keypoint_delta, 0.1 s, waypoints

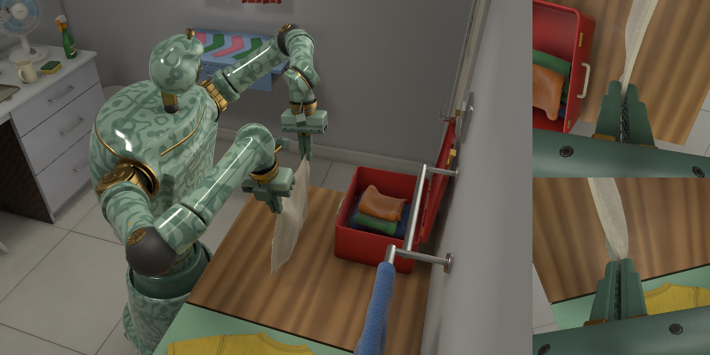R -5 739 839, 19 97 16, 92 -12 -36, 3. L 79 738 1044, 6 98 -17, -93 12 35, 4. Base. Camera 1026, -2 61 79, 100 4 0

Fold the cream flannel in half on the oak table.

R501499502503501494495502497 L501501500503499498495500501 B500500500
